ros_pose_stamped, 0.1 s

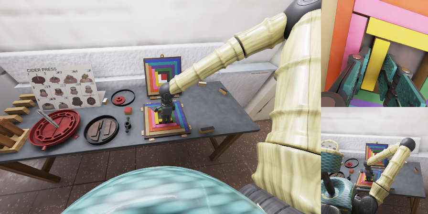R 568 -103 753, 0 0 -100, 100 -1 0, 26. Base. Camera 129 -11 1347, 68 -9 -73, -13 -99 0
pose: {position: {x: 0.5683, y: -0.1030, z: 0.7527}, orientation: {x: -0.709, y: -0.705, z: 0.000, w: 0.003}}
gripper: {position: 0.0260}
base: {forward: 0.0000, left: 0.0000, turn_left: 0.000}

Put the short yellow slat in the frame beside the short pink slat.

pose: {position: {x: 0.5694, y: -0.1034, z: 0.7575}, orientation: {x: -0.708, y: -0.703, z: 0.046, w: 0.049}}
